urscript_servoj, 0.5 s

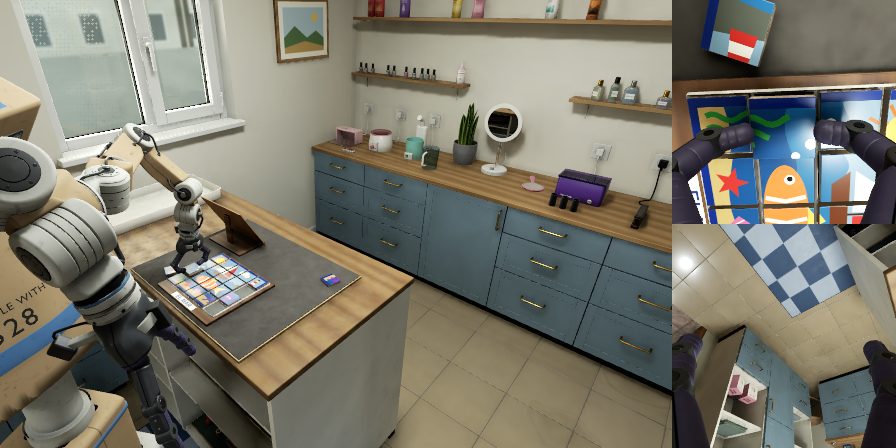R joints 130 17 -97 89 -84 24 51, 439 -133 1249, 27 11 -96, -39 92 0, 126, tips 0 -74 146, 0 74 147. L joints 74 119 -123 113 -51 -17 -41, -18 594 884, -18 11 -98, 51 86 0, 42, tips 0 30 131, 0 -29 131. Torso joints 595. Base. Camera 703 -439 1675, -18 86 -47, 98 20 0
servoj([2.2610, 0.2999, -1.6941, 1.5530, -1.4635, 0.4275, 0.8873]) # right
rq_move(0) # right
set_thumb([0.000, -0.074, 0.146]) # right
set_index([0.000, 0.074, 0.147]) # right
servoj([1.2884, 2.0742, -2.1537, 1.9691, -0.8960, -0.3023, -0.7203]) # left
rq_move(169) # left
set_thumb([0.000, 0.030, 0.131]) # left
set_index([0.000, -0.029, 0.131]) # left
set_torso([0.595])
set_base([0.000, 0.000, 0.0000])

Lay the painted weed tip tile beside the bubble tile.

servoj([1.3050, 2.0488, -2.2119, 1.9370, -0.8401, -0.3045, -0.7420]) # left
rq_move(199) # left
set_thumb([0.000, 0.017, 0.126]) # left
set_index([0.000, -0.009, 0.123]) # left
set_base([0.000, 0.000, 0.0001])
